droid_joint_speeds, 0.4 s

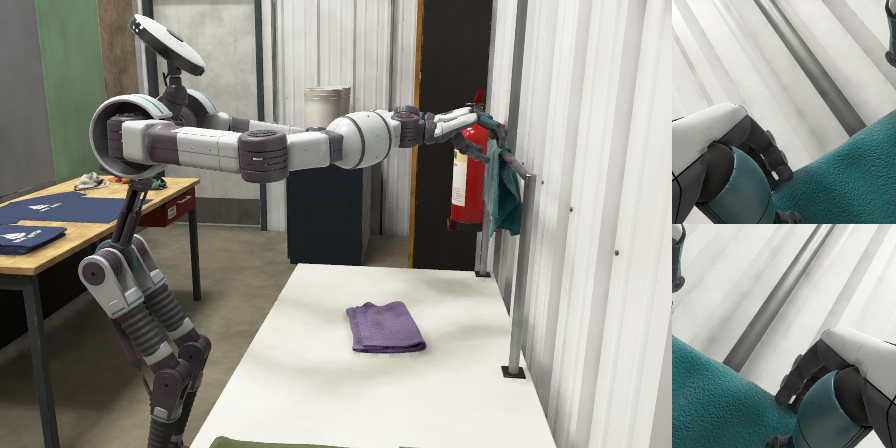R joints 110 29 -84 77 5 -48 81, 1057 -89 1267, 77 1 -64, 64 1 77, 35, tips 21 30 153, 30 85 155, 6 86 155. L joints 98 28 -63 78 2 -49 64, 1056 112 1268, 76 1 -64, -64 -1 -76, 34, tips 21 -31 153, 30 -85 154, 6 -85 154. Torso joints 489. Base. Camera 857 -1805 1502, -13 96 -26, 99 14 0

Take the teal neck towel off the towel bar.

[0.00, -0.04, 0.01, -0.09, 0.00, 0.05, -0.01, 0.71, 0.000, 0.000, 0.000, 0.000, 0.000, 0.000, 0.000, -0.004, 0.002, 0.01, -0.04, 0.00, -0.09, 0.00, 0.05, -0.01, 0.70, 0.000, 0.000, 0.000, 0.000, -0.002, 0.002, 0.000, -0.003, 0.001, 0.000, 0.000, 0.000, 0.000]
